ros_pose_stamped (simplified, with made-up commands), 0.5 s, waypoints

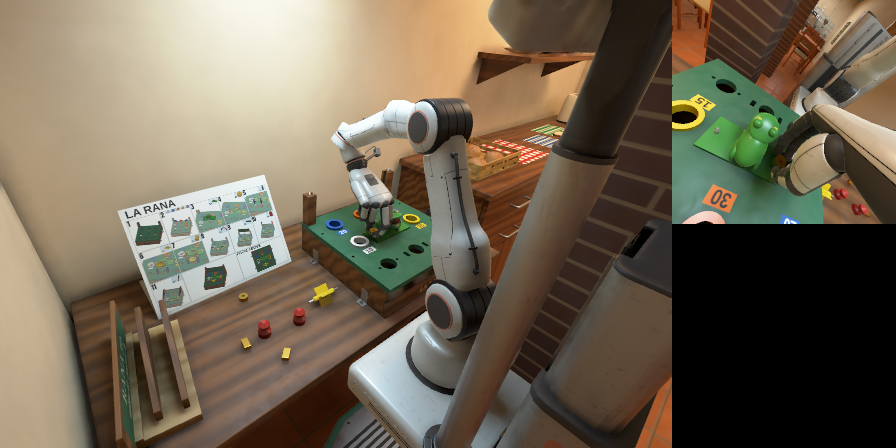R 462 -161 144, -3 1 -100, -100 7 3, 20, tips 22 44 177, 35 85 178, 9 86 178, -15 61 79, -32 59 72. Base. Camera -142 527 705, 64 -56 -52, -63 -77 5
pose: {position: {x: 0.4620, y: -0.1611, z: 0.1445}, orientation: {x: 0.681, y: -0.732, z: -0.016, w: 0.008}}
gripper: {position: 0.0200}
thumb: {thumb_x: 0.0221, thumb_y: 0.0445, thumb_z: 0.1766}
index: {index_x: 0.0346, index_y: 0.0853, index_z: 0.1781}
middle: {middle_x: 0.0091, middle_y: 0.0862, middle_z: 0.1783}
ring: {ring_x: -0.0148, ring_y: 0.0612, ring_z: 0.0791}
little: {little_x: -0.0316, little_y: 0.0594, little_z: 0.0720}
base: {forward: 0.0000, left: 0.0000, turn_left: 0.000}

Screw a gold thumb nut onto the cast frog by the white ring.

pose: {position: {x: 0.4395, y: -0.1349, z: 0.1445}, orientation: {x: 0.706, y: -0.707, z: -0.031, w: 0.030}}
gripper: {position: 0.0449}
thumb: {thumb_x: 0.0212, thumb_y: 0.0318, thumb_z: 0.1763}
index: {index_x: 0.0336, index_y: 0.0974, index_z: 0.1782}
middle: {middle_x: 0.0091, middle_y: 0.0977, middle_z: 0.1783}
ring: {ring_x: -0.0147, ring_y: 0.0580, ring_z: 0.0895}
little: {little_x: -0.0308, little_y: 0.0562, little_z: 0.0805}
base: {forward: 0.0002, left: -0.0001, turn_left: 0.000}
